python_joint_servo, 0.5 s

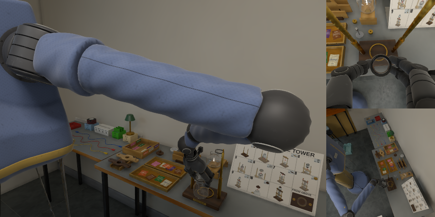R joints 68 65 -100 120 -38 -43 -149, 684 -351 148, 52 3 -85, 7 -100 1, 39, tips 0 -32 176, 15 29 177, -15 31 178. Torso joints 902. Base. Camera -111 -856 735, 70 67 -25, 70 -71 2
arm.servo_j([1.186, 1.143, -1.753, 2.094, -0.671, -0.758, -2.607])
arm.gripper.move(0.039)
arm.move_thumb(0.000, -0.032, 0.176)
arm.move_index(0.015, 0.029, 0.177)
arm.move_middle(-0.015, 0.031, 0.178)
torso.move(0.902)
base.move(0.000, 0.000, 0.000)

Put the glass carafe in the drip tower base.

arm.servo_j([1.180, 1.146, -1.754, 2.089, -0.645, -0.738, -2.645])
arm.gripper.move(0.024)
arm.move_thumb(0.000, -0.020, 0.173)
arm.move_index(0.015, 0.022, 0.176)
arm.move_middle(-0.015, 0.021, 0.176)
